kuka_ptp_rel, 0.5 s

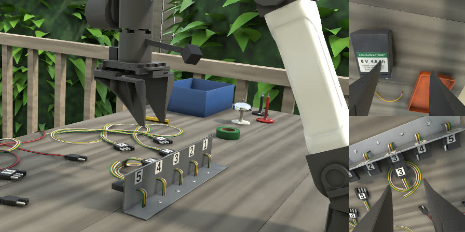R joints 0 27 73 82 90 2, 398 -300 937, -3 0 -100, 5 100 0, 50. L joints 1 26 74 81 91 3, 397 296 933, -3 1 -100, -4 100 1, 75. Camera -38 300 1109, 53 -82 -22, -82 -56 8

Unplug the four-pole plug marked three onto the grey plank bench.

R: PTP_REL {A1 -1.42, A2 1.33, A3 6.00, A4 -8.80, A5 0.08, A6 -7.96}
